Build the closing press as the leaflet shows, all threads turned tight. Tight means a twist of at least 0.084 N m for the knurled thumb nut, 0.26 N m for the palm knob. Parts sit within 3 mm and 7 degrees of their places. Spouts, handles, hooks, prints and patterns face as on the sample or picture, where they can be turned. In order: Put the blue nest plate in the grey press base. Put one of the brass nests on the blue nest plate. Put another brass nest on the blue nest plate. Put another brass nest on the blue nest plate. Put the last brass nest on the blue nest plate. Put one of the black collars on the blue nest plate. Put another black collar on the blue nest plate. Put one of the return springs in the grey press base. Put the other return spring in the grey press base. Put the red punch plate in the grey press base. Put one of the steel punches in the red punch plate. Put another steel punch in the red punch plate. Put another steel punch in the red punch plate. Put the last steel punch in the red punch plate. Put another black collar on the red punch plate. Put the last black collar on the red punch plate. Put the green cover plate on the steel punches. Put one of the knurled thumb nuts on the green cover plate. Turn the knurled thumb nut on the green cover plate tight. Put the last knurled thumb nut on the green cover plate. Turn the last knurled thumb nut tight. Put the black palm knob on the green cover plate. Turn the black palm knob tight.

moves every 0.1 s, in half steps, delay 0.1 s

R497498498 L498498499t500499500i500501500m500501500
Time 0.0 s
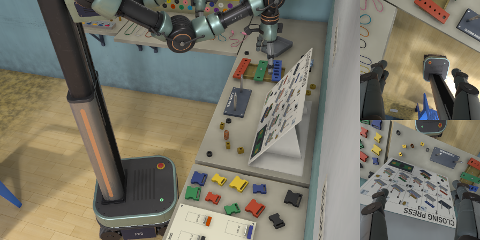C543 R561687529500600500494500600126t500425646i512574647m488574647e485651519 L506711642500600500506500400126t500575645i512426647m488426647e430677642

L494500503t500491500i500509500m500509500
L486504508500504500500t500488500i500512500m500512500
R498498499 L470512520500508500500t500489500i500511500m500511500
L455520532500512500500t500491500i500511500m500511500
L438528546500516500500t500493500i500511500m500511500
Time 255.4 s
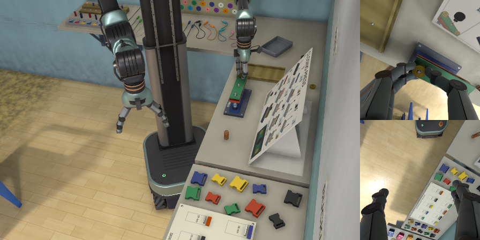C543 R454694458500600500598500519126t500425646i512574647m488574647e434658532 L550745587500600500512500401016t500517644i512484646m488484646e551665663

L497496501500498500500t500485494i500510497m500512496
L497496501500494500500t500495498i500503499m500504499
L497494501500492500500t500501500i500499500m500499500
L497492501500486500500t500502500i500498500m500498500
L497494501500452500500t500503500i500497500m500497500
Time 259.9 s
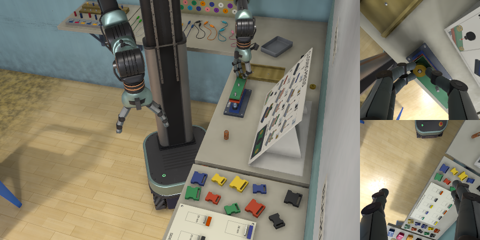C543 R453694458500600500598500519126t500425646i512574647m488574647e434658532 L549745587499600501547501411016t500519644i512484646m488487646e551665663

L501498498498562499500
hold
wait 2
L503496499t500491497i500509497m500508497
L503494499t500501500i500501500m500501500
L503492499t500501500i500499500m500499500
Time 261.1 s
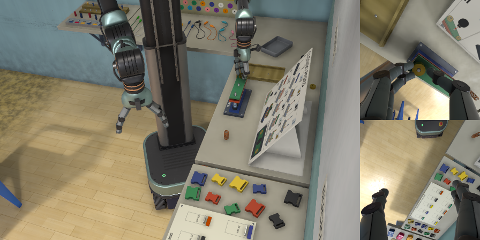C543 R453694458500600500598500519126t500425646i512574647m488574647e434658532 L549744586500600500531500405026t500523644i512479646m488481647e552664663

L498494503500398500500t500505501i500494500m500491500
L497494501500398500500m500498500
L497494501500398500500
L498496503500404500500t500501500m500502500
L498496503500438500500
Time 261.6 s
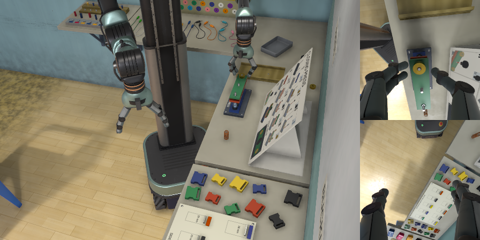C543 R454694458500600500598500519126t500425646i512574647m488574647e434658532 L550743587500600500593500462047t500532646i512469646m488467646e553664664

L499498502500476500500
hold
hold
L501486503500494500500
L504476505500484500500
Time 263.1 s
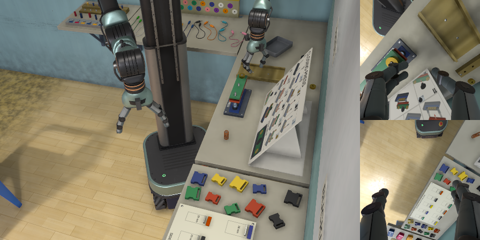C543 R454694458500600500598500519126t500425646i512574647m488574647e434658532 L566741593501600498589500545047t500532646i512469646m488468646e587638657

L540514511498462499500
L540514511498462499500
L540514511499462497500
L538514510499462497500
L541514509499462497500
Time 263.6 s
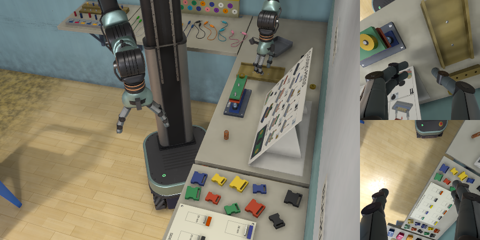C543 R454694458500600500598500519126t500425646i512574647m488574647e434658532 L576745595503600497569500573047t500532646i512469646m488468646e594631651

L541514509498462499500
L540514506498464499500
L540514506499464497500
L538514505499462497500
L540512506499462497500
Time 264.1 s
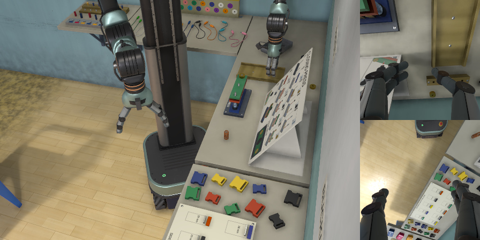C543 R454694458500600500598500519126t500425646i512574647m488574647e434658532 L588749597505600498541500591047t500532646i512469646m488468646e595631650

L541512504501464498500
L544514504501466498500
L555518501498474499500
L566522500498484499500
L583526498
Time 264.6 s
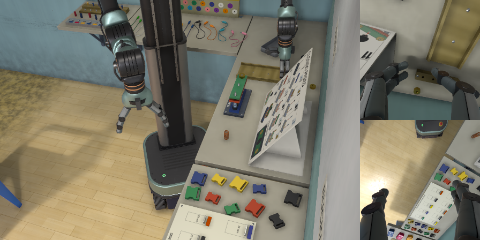C543 R454694458500600500598500519126t500425646i512574647m488574647e434658532 L600754598506600499511500599047t500532646i512469646m488468646e594635649

L594528495
L600526489
L590522486
L575518484
L557514488
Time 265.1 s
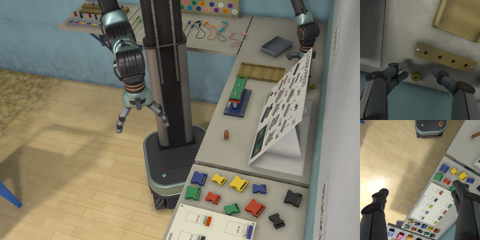C543 R454694458500600500598500519126t500425646i512574647m488574647e434658532 L624761595506600499508500600047t500532646i512469646m488468646e590647644

L536510493
L521508496
hold
L500500500
hold
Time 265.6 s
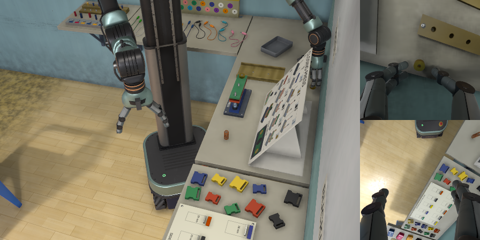C543 R454694458500600500598500519126t500425646i512574647m488574647e434658532 L633764593506600499508500600047t500532646i512469646m488468646e587655638

hold
hold
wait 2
L499504502t500495500i500504500m500504500
L499510502
L497520501t500495500i500504500m500504500
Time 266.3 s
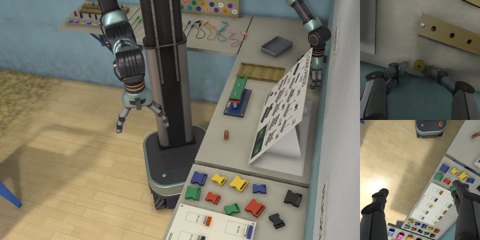C543 R454694458500600500598500519126t500425646i512574647m488574647e434658532 L634766593507600499508500600044t500531646i512470646m488469646e587655637

L497524501t500495500i500504500m500504500
L497520501t500495500i500504500m500504500
L499512502t500495500i500504500m500504500
Lt500495500i500504501m500504501
Lt500495500i500504501m500504501
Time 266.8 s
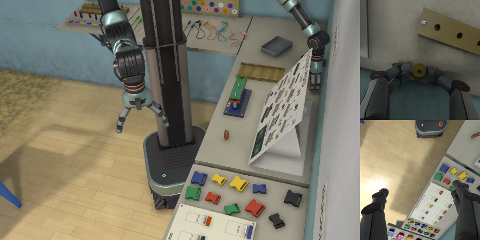C543 R454694458500600500598500519126t500425646i512574647m488574647e434658532 L634770592507600499508500600031t500524646i512475646m488475646e584660634

Lt500495500m500504500
Lt500495500i500505500m500505500
Lt500495500i500506500m500506500
Lt500499500m500502500
Li500505500m500500499
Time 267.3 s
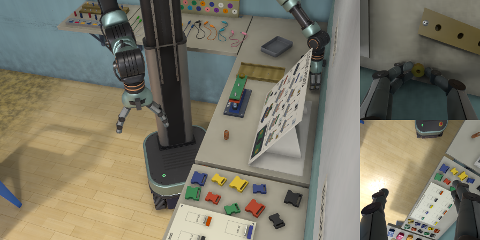C543 R454694458500600500598500519126t500425646i512574647m488574647e434658532 L634770592506600499508501600021t500518646i512479647m488479647e584660634

L498500503i500506499
L497490505501496498500i500503500
L494478506501492498500t500491497i500506498m500508498
L484466505501480498500t500483493i500510496m500513496
L469464506500468500500t500485494i500509496m500511497
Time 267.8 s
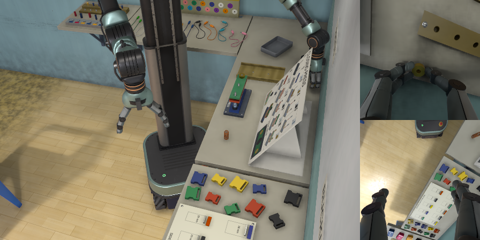C543 R454694458500600500598500519126t500425646i512574647m488574647e434658532 L633768593507600500504500600019t500517646i512481647m488480646e585659636

L458468509500462500500t500486494i500510496m500511497
L457472508500462500500t500486494i500511496m500512496
L455474507500462500500i500512496
L454476504499462502500t500485494m500513496
L452478503499462502500
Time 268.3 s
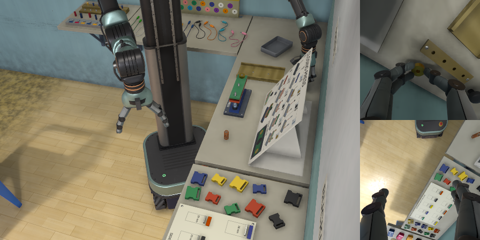C543 R454694458500600500598500519126t500425646i512574647m488574647e434658532 L623761595507600502471500596017t500516645i512482646m488481646e589649644

L453480502500462500500
L453478502500460500500t500484493i500513495m500514495
L452478501500460500500
L453480499500462500500
L451480498500460500500i500514495m500515495
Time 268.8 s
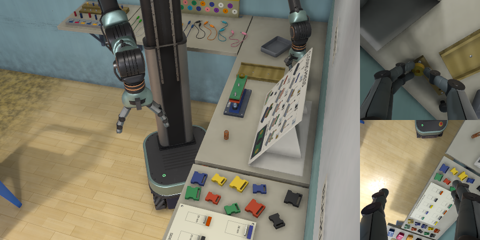C543 R454694458500600500598500519126t500425646i512574647m488574647e434658532 L611756594506600504440500580017t500515645i512482646m488481646e592642647

L454480497500462500500t500483493
L455480495499462502500t500483492m500516494
L453482494499462502500
L453482494500462500500t500482492i500515495
L454482493500462500500i500515494m500516494
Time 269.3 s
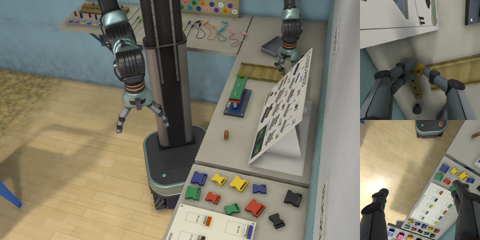C543 R454694458500600500598500519126t500425646i512574647m488574647e434658532 L599752593504600506417500555016t500515645i512482646m488482646e593638647

L454480493500460500500t500482492i500516494
L455482491500462500500
L454482488500462500500
L455482486500462500500
L455482486500462500500
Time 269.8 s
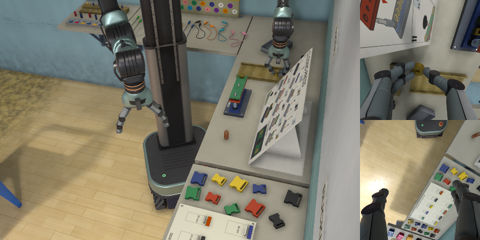C543 R454694458500600500598500519126t500425646i512574647m488574647e434658532 L587747590502600507403500523014t500514644i512481646m488484646e592639649

L455482486500462500500t500482492i500518493m500514494
L453482485500462500500
L456484485500462500500
L455484482500462500500
L458482481500464500500
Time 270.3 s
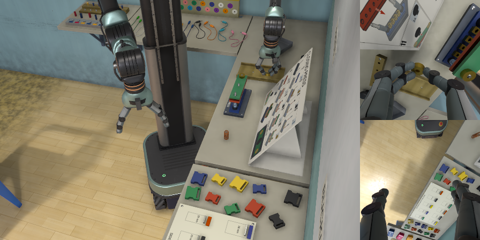C543 R454694458500600500598500519126t500425646i512574647m488574647e434658532 L576744586499600507401500489014t500514644i512482646m488484646e587646651

L456482480500462500500
L457484478498462499500
L457484478498462499500
L458484477500462500500
L458484477500462500500
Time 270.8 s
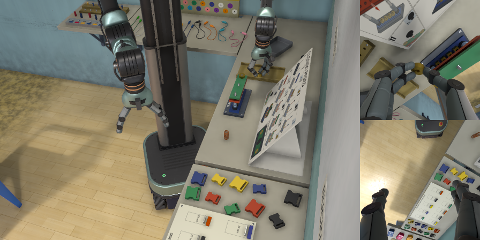C543 R454694458500600500598500519126t500425646i512574647m488574647e434658532 L565740580498600506410500456014t500514644i512482646m488484646e578656652

L459486475500462500500
L459484475500462500500
L462486474500462500500
L461486471500462500500
L462486470500462500500
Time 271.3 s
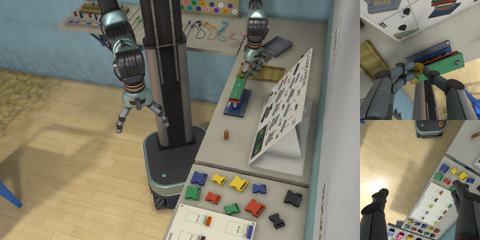C543 R454694458500600500598500519126t500425646i512574647m488574647e434658532 L555736573495600505431500428014t500514644i512482646m488484646e564668650

L464486471500464500500
L464486471500462500500
L465488469500462500500
L466488467500462500500
L466490467500462500500
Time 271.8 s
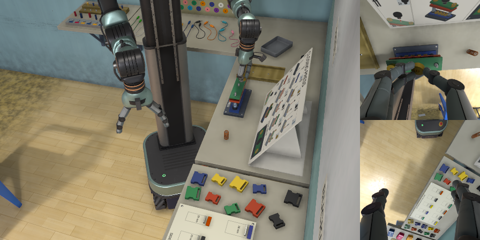C543 R454694458500600500598500519126t500425646i512574647m488574647e434658532 L546733565494600503459500409014t500514644i512482646m488484646e548679643

L468490466499464497500t500483493m500515494
L471492466499464497500
L478496474500472500500
L486500483500482500500
L493500492500490500500
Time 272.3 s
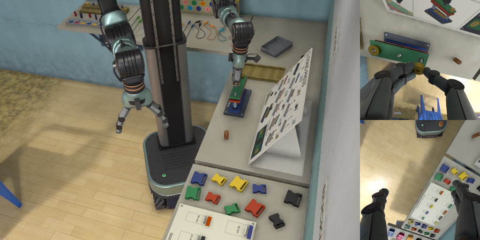C543 R453694458500600500598500519126t500425646i512574647m488574647e434658532 L539732556494600501487501401014t500514645i512482646m488484646e532685634

L498500499
hold
hold
hold
hold
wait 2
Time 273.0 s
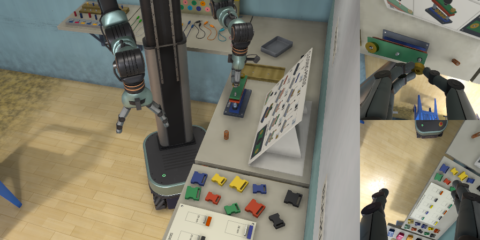C543 R453694458500600500598500519126t500425646i512574647m488574647e434658532 L539732556494600501490501400014t500514645i512482646m488484646e530685633

hold
L500504500504502509500
L501512498511504517500
L503518495514506524500
L504520493515506527500
L505522496518506529500
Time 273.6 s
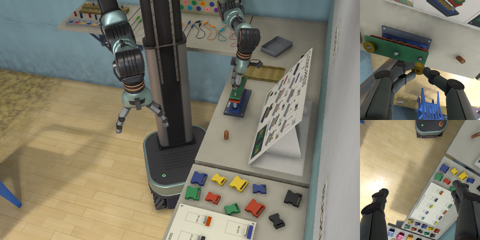C543 R453694458500600500598500519126t500425646i512574647m488574647e434658532 L539735555481598509487507401014t500514645i512482646m488484646e538685629

L504522497518506526500
L503520499513504521500
L501514498510502515500
L500506500
L499500502
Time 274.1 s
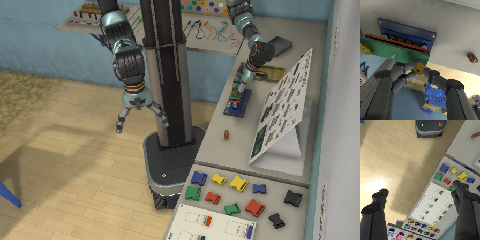C543 R454694458500600500598500519126t500425646i512574647m488574647e434658532 L539740554464590523481517403014t500514645i512482646m488484646e547685620

L498498503500500500500
L499498502
hold
hold
L499502502t500484493m500516493
L499506502
